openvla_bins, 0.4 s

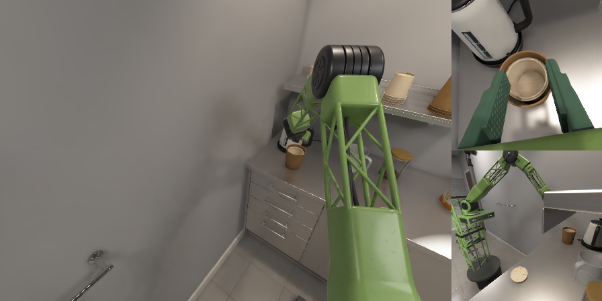R 426 -69 1160, 46 15 88, 80 36 -48, 42. Camera 878, 0 -80 -60

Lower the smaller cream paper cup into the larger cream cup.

done
